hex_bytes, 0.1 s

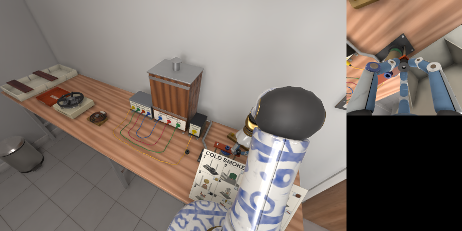R 327 629 411, -1 100 2, -8 2 -100, 22, tips 0 -19 146, 15 9 145, -18 9 146. Base. Camera 1609, 0 69 73, 100 0 0

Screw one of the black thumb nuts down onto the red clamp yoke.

80080080080681C8D6F248007C282383181E81A7BC81D81B800800800
